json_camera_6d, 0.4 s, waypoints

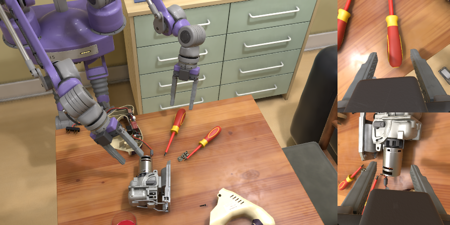R -114 131 1064, 54 68 50, -84 38 39, 57. L 45 -30 1242, -12 91 40, -95 -22 22, 56. Camera 965, -1 -68 -74
{"right": {"position": [-0.114, 0.131, 1.064], "rotation": [-0.071, 0.629, -0.774, -0.840, 0.381, 0.387], "gripper": 0.057}, "left": {"position": [0.045, -0.030, 1.242], "rotation": [-0.287, 0.353, -0.890, -0.950, -0.223, 0.218], "gripper": 0.056}}

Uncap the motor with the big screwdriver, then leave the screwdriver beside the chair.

{"right": {"position": [-0.105, 0.137, 1.072], "rotation": [-0.071, 0.629, -0.775, -0.840, 0.381, 0.386], "gripper": 0.057}, "left": {"position": [0.043, -0.018, 1.248], "rotation": [-0.286, 0.354, -0.891, -0.951, -0.222, 0.217], "gripper": 0.056}}
